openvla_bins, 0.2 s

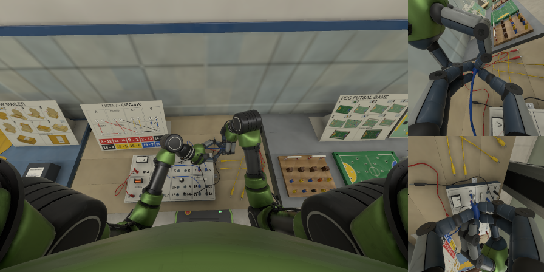R 94 63 733, -18 72 67, 14 69 -71, 6, tips 0 -12 129, 12 11 130, -12 11 130. L 74 60 728, 87 -16 46, 10 98 16, 6, tips 0 12 144, 12 -13 146, -12 -10 146. Base. Head 0 62. Camera 905, 0 -47 -88

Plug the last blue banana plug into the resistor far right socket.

128 128 128 128 128 128 0 128 128 128 128 128 128 128 128 128 128 128 128 128 128 128 0 128 123 126 128 132 126 128 132 126 128 128 128 128 128
